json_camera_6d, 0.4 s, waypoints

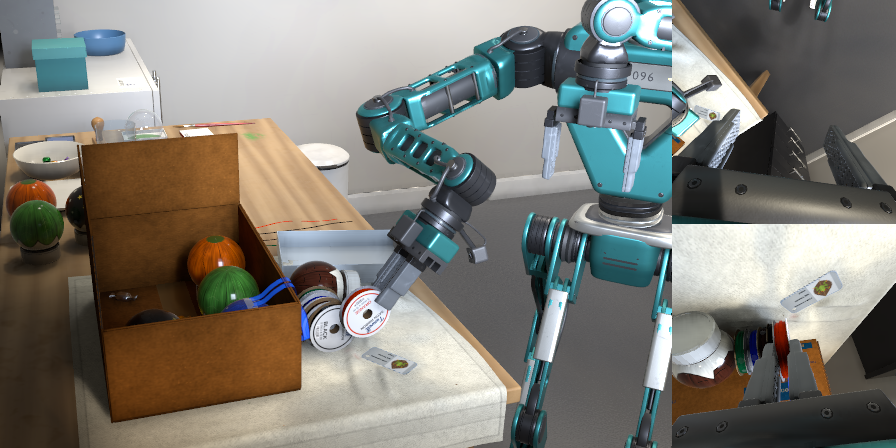R 67 104 1203, -59 80 5, 42 36 -83, 15. L 339 -67 1119, -1 92 39, 89 19 -41, 94. Camera 653, 1 -92 -39
{"right": {"position": [0.067, 0.104, 1.203], "rotation": [0.687, 0.473, 0.552, 0.420, 0.361, -0.833], "gripper": 0.015}, "left": {"position": [0.339, -0.067, 1.119], "rotation": [0.447, -0.345, 0.825, 0.895, 0.187, -0.406], "gripper": 0.094}}

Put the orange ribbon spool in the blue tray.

{"right": {"position": [0.095, 0.029, 1.211], "rotation": [0.614, 0.386, 0.689, 0.505, 0.478, -0.719], "gripper": 0.012}, "left": {"position": [0.339, -0.067, 1.119], "rotation": [0.447, -0.345, 0.826, 0.895, 0.187, -0.406], "gripper": 0.094}}
